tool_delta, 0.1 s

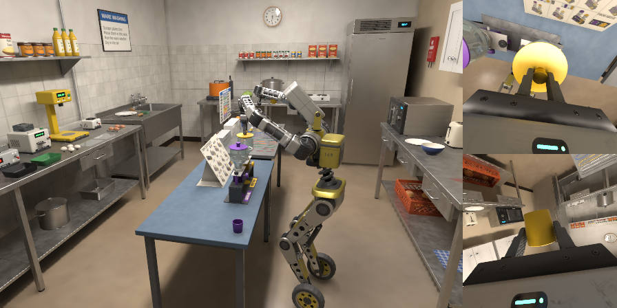R 326 363 2435, 63 41 66, -72 0 70, 53. L 82 503 1959, 0 100 1, 23 -1 97, 27. Base. Camera 875, -1 32 95, 100 2 0

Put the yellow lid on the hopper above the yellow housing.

R500500500500500500490 L501501514500500500473 B500500500
